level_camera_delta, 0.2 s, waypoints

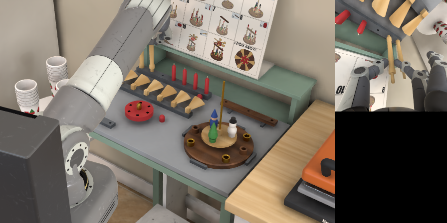R -41 927 1680, -4 86 50, -100 -8 5, 12, tips 0 -18 176, 30 101 174, 0 17 178, -30 100 174. Camera 1095, 1 59 81, 100 -2 0

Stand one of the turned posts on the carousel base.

R504485491500500500488t500509497i500494503m500486495r500494503
